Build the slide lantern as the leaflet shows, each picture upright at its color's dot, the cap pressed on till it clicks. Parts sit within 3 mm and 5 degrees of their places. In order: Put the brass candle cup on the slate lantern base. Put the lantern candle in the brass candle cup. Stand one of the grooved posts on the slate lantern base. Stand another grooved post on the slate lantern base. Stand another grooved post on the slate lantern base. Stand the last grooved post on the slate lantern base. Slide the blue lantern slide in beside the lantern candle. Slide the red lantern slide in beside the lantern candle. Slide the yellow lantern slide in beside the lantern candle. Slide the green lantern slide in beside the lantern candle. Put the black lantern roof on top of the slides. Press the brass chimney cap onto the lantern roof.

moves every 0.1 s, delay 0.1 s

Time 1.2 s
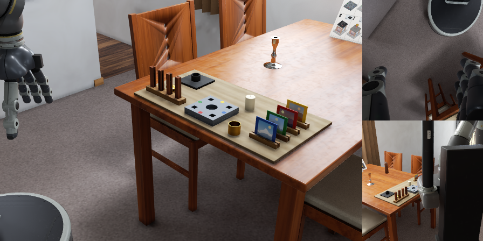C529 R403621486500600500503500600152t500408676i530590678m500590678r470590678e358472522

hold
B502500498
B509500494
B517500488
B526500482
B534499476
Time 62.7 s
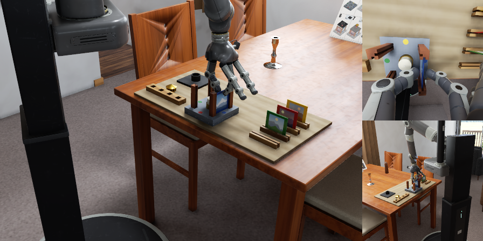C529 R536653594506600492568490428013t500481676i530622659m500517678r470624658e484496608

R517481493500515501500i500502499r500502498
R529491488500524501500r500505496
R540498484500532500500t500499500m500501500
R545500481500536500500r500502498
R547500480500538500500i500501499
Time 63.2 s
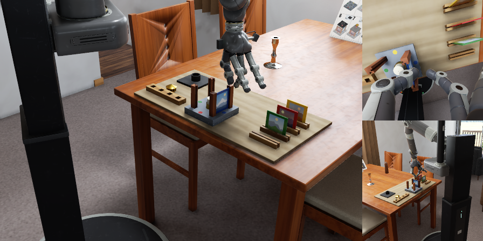C529 R549646589503600491539491408015t500480676i530624658m500518678r470624657e485501611

R547500480500538499500
R546500480500538499500i500502498
R546501480501538499500
R546502479501537499500
R542508481500534499500
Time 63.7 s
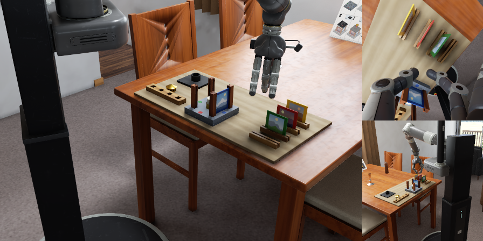C529 R575646579496600491466491407016t500479676i530623659m500518678r470624657e500521609

R533517485500527499500i500503497
R522521491501518499500
R511517496501509498500e508520494
R503510499
hold
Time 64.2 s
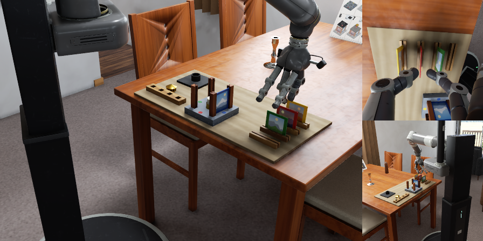C529 R591654573493600494428491431016t500479676i530623659m500519678r470624657e511538600

R500501500
hold
hold
R500503499
R501508498t500504500i500502498m500495500
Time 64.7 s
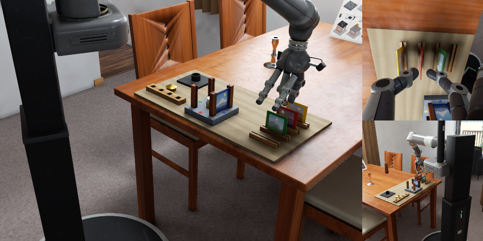C529 R591655573494600494428492431016t500479676i530622659m500519678r470624657e511539601

R502516497t500505500
R501520498m500494500
R500517499500501500500t500505500m500494500
R500511500t500505500m500494500
R500505500t500505500m500494500
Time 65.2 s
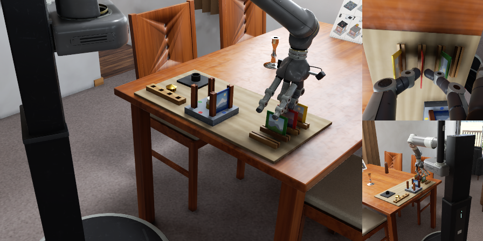C529 R591663572493600494428491431004t500485676i530621660m500512678r470624657e513545599

Rt500505500
Rt500502499m500495498
Rt500506497i500499500m500488494r500495505
R500500500t500509495i500496504m500482490r500493506
R500497500t500510495i500493506m500482491r500493506
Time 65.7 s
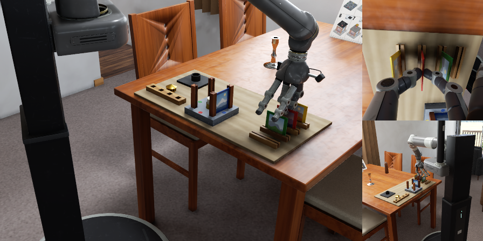C529 R591664572494600494428492431000t500487676i530621661m500509679r470624658e513545599

R500491500t500511495i500493505m500482491r500492506
R500479500i500493505r500492506
R497468501i500493505r500492506
R489460504i500493505r500492505
R478456508r500492505
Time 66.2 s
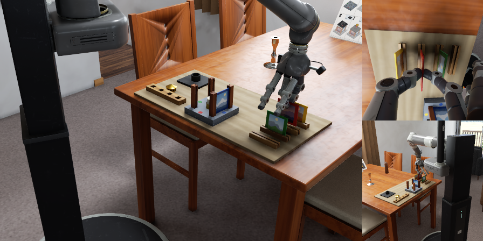C529 R591656572494600494428492431000t500488675i530610668m500508678r470612667e512539600

R464455513i500498501r500493504e469460526
R453459516i500501499r500493504e461458528
R447470518
R446482518r500495503
R446492519
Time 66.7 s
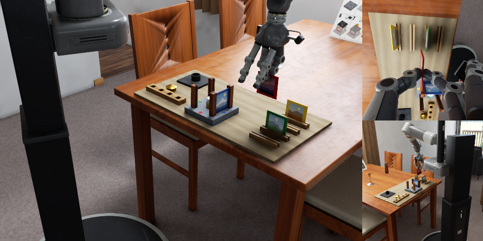C529 R567633579495600495428493431000t500488675i530603673m500508678r470601674e488512615

R446497519
R446500519
R446500518
R447500517
R450500517e458490511
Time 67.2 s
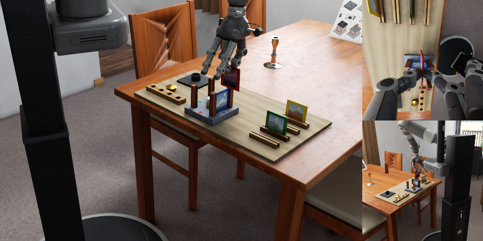C529 R539632588495600494428492431000t500488675i530603673m500508678r470599675e470504621

R460500514
R472501509
R486504505
R496506502
hold
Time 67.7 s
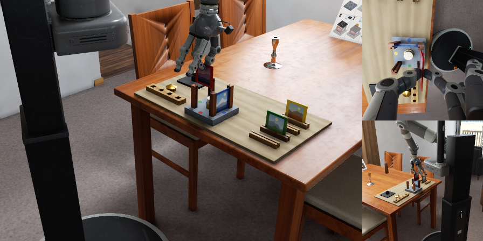C529 R520633594494600494428492431000t500488675i530603673m500508678r470599675e454500625

hold
hold
R500500499
R500501499
R500502499
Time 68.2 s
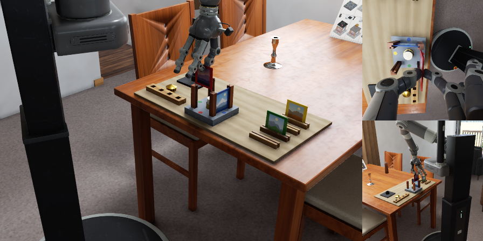C529 R520633594494600494428492431000t500488675i530603673m500508678r470599675e454500625

R501502499499500501500
R501503499
R500505500
R500505500
R500503500
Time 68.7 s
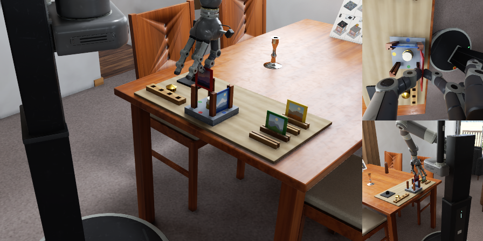C529 R520635594493600493428490431000t500488675i530603673m500508678r470599675e455502625

hold
hold
hold
R500504499
R500509499
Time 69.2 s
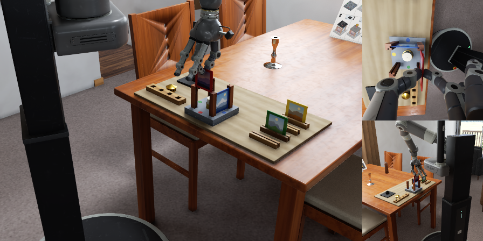C529 R520637594493600493428490431000t500488675i530603673m500508678r470599675e456503626

R500518500
R500527500
R500531500
R500531500
R500527500
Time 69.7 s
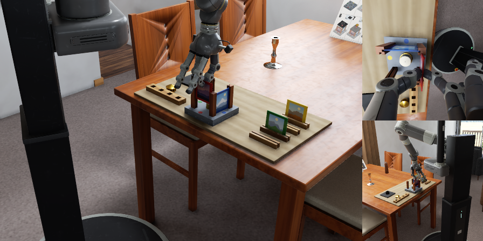C529 R520651594493599493428490431000t500488675i530603673m500508678r470599675e461514629

R500521500t500508496i500504498m500487494
R500513500t500503499i500501499m500495498
R500506500t500499500i500499500m500501500
Rt500498500i500499501m500502500
Rt500496500m500503500
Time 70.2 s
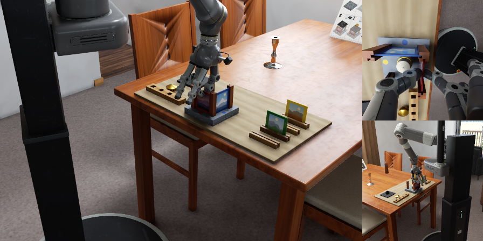C529 R520658594493600493428490431000t500487675i530603673m500510678r470599675e464518630

Rt500495500m500504500
Rt500493500i500510493m500507500r500513492
Rt500496500i500511492r500519488
Ri500517487m500504500r500519487
R500498500i500512491r500512491
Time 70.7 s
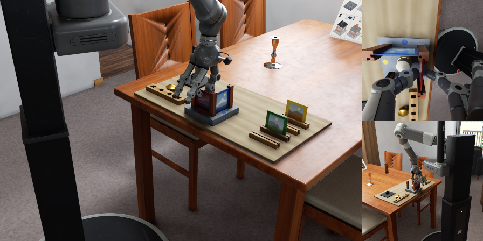C529 R520658594493600493428490431013t500480675i530612667m500517678r470612667e464518630

R500494500i500510492r500506495
R500487499r500509492
R500478499500499500500
R504477499500496500500t500499501i500501499m500501500r500505496
R510484499500489500500r500505496
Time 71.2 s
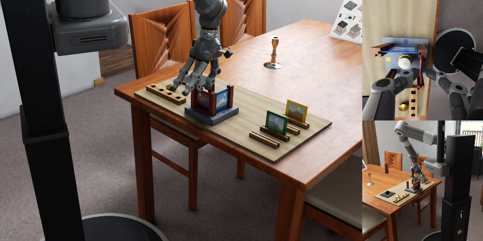C529 R521651594493600493429491430014t500480675i530623658m500518678r470621660e462514629

R518493497500480500500e509495495
R525498496500472500500i500502498r500502498e517498493
R529500495500467500500e522497490
R531500495500465500500r500502498e524496487
R532500495500464500500i500503497e525495485
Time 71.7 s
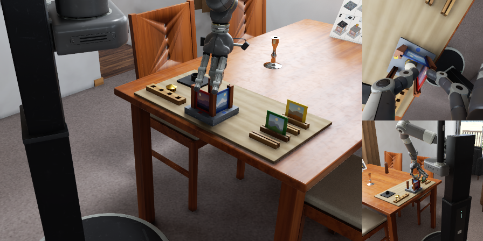C529 R533648592497600491471491405016t500479676i530623659m500518678r470623659e468510625

R532499495500464500500e524495484
R531499495500464500500e524494483
R531500494501465499500e525494481
R532500494501465499500
R532499495500464500500
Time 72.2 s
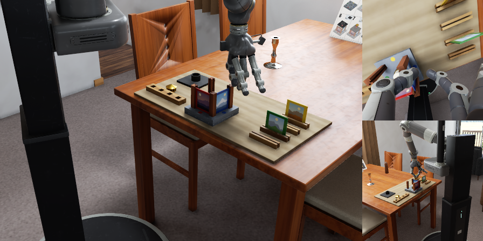C529 R551648589503600492539491408016t500479676i530622659m500518678r470623659e483507616

R531499495500464500500
R531500494501465500500
R532500494501465500500
R532499494500464499500
R531499495500464499500
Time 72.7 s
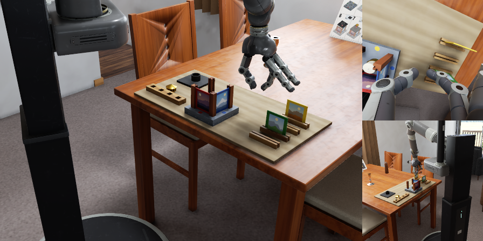C529 R569648587507600496589492456016t500479676i530622659m500518678r470623659e498505603

R532499495501464500500
R532500494501465500500
R532500493501465500500
R532500494500464500500e520512474
R532501495500464499500e519515475
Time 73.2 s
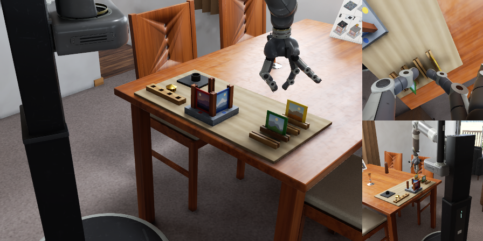C529 R587648585508600502597492524016t500479676i530622659m500518678r470623659e511507586

R529506496501467499500e519518475
R524513495501473500500
R517516496501481500500
R509514499500490499500
R503509500500497499500
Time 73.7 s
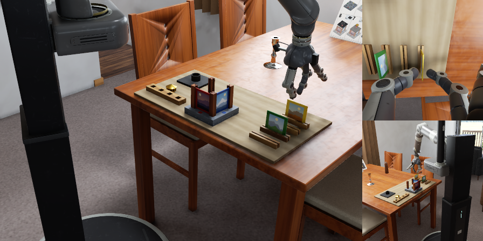C529 R601654583506600506572492569016t500479676i530622659m500518678r470623659e522520575

hold
hold
hold
R502503499
R503508499500501500500t500505500i500502498m500495500r500502498
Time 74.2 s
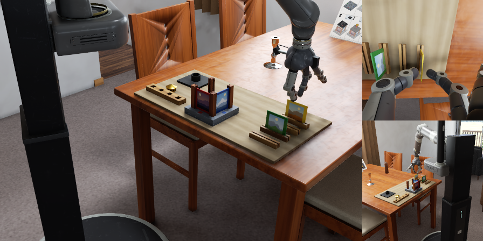C529 R601655583506600506571491570016t500479676i530622659m500518678r470623659e522521574

R503516498t500506500m500494500
R502520499t500506500
R500517500t500506500i500503497m500494500
R500511500t500506500m500494500
R500505499t500506500m500494500
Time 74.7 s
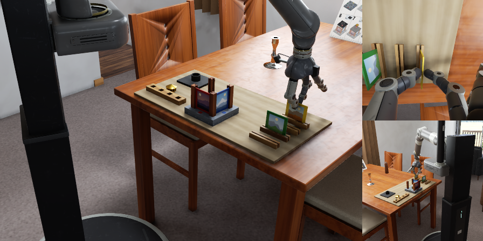C529 R602663583506600506572492569002t500486676i530621660m500512679r470622660e524528574

Rt500504498i500503497m500495497
Rt500507496i500500499m500488494r500499500
Rt500510494i500496503m500482490r500495504
Rt500511494i500493505r500492506
R500496500t500511495i500494504m500482492r500493505
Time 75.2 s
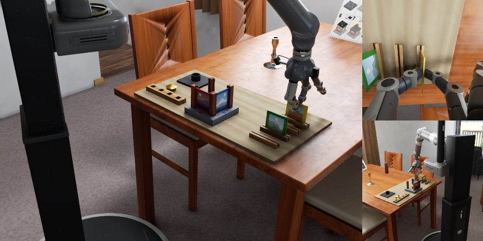C529 R602664582506600506572491569000t500489675i530615665m500510678r470616664e524529574

R500490500i500496503r500496503
R499477501r500499501
R496465502i500501499
R486456506
R474453512
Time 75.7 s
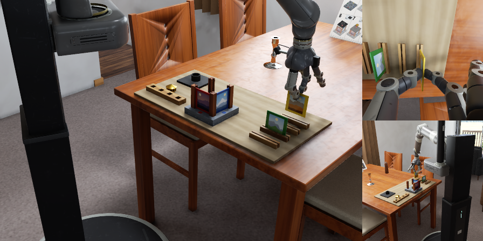C529 R600652583507600506572491569000t500489675i530607671m500509678r470609670e522521574

R461453519
R450456523
R445467525
R445479525e464465517
R446491525e468474518
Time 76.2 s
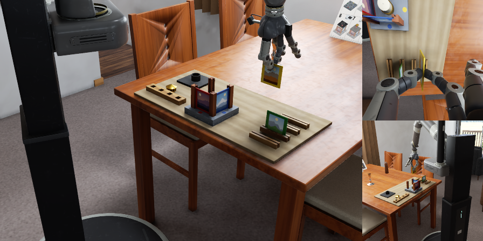C529 R572629595507600507572490569000t500489675i530603673m500509678r470609670e501488581

R446498525
R445500525
R446501524
R453504521
R464508517
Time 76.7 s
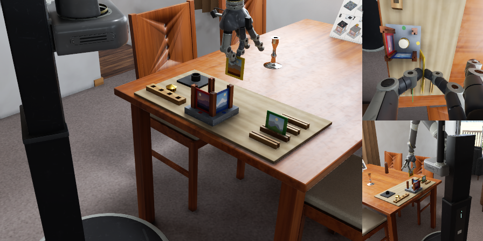C529 R545629606507600506572491569000t500489675i530603674m500509678r470609670e488479586

R479510510
R491510504500499501500
R497506501
hold
hold
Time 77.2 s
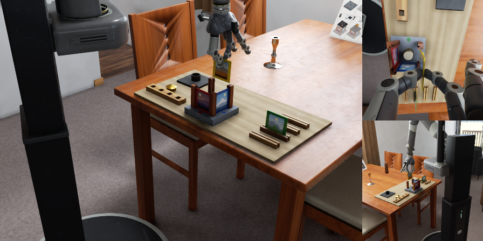C529 R537633610506600506571491569000t500489675i530603674m500509678r470609670e485479590

R499500500501500499500
R499501500501500498500
R498502499502500498500
R498503500503501497500
R499504499
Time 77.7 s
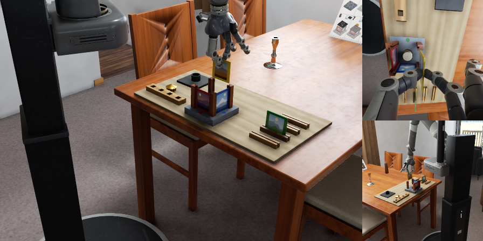C529 R536634610509599508571488569000t500489675i530603674m500509678r470609670e486479588

R499504499
R500504501
R500504501
hold
hold
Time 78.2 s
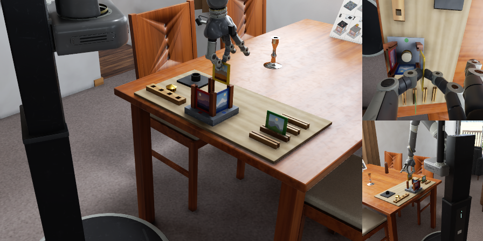C529 R536637610510599509572486568000t500489675i530603674m500509678r470609670e488480587

hold
R500504499
R500509499
R500518500
R500526500
R500530500
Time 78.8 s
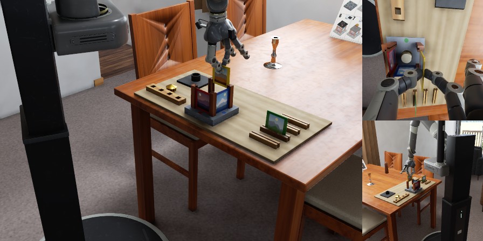C529 R536641610510599509572486568000t500489675i530603674m500509678r470609670e491483588

R501530500
R500527500
R499522500t500508497i500504498m500486494r500499500
R500513500t500503499i500502499m500495498r500499500
R500506499t500499500i500501500m500501500r500501500
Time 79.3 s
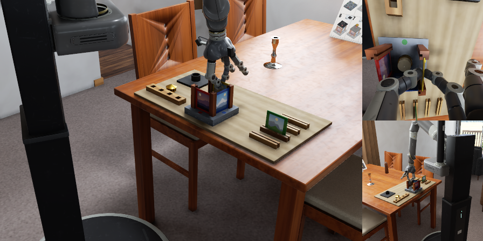C529 R536657610510599509572487569000t500489675i530603673m500509678r470608670e501494589

Rt500498500i500498501m500502500r500501500
Rt500496500m500503500r500499501
Rt500495500i500498501m500504500r500500501
Rt500493500i500511493m500506500r500508494
Rt500495500i500514491r500510492
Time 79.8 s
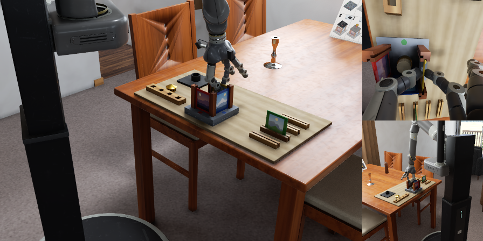C529 R536658610510599509572486568004t500485676i530602674m500513678r470608670e502496588

Rm500503500r500511491
R500497500i500508494r500510492
R500493500i500505496r500508494
R500486500i500505496r500506495
R500478499i500505496r500505496
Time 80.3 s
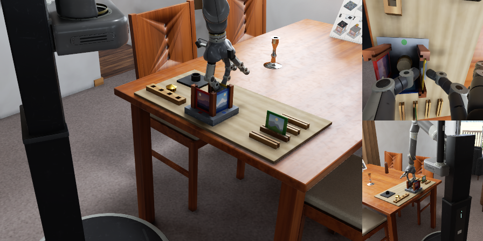C529 R536657610510599509572486568013t500481676i530616664m500518678r470617664e502494588

R505477494t500499500i500505496m500501500r500506495
R512485485i500505496
R522493475499500501500i500505495
R532498465e513503482
R537500459499500501500i500504496e518507477
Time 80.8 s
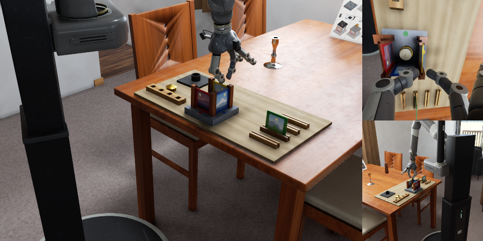C529 R542648604510599509572487569015t500480676i530621660m500518678r470624658e499488584

R538500456499500501500e519508474
R538500456499500501500e519510475
R537500457499500501500e518511476
R537500457499500501500e517512476
R537501457i500505496e516514477
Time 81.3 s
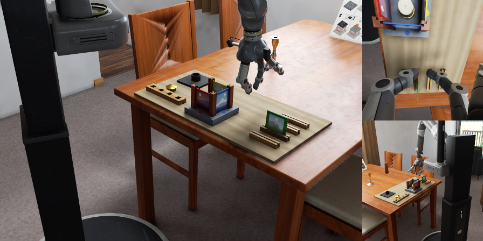C529 R563648580508599507572490569015t500480676i530621660m500518678r470624658e510493571

R533506462500500501500e516518480
R525514471
R516517482i500501499
R507514493
R501508498499500499500
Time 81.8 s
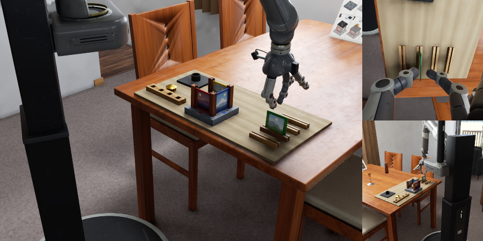C529 R579653563505600507572491569015t500480676i530625656m500518678r470624658e519503561

hold
hold
R500500500
hold
R500502500
